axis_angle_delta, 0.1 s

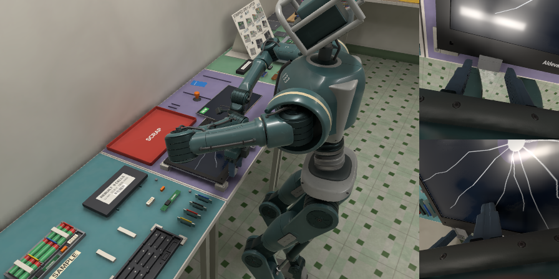R 338 -36 45, 5 50 -87, -7 -86 -50, 0. L 260 78 48, 0 0 -100, -8 -100 0, 54. Base. Camera -59 1031 937, 33 -73 -60, -92 -40 -1

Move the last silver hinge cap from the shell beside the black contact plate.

right position: 0.0 -0.1 -1.5; rotation: -0.86 0.51 -0.09 0.6
left position: 0.1 0.0 -0.8; rotation: -0.39 0.28 -0.88 0.2
base: 0.0 0.0 0.0
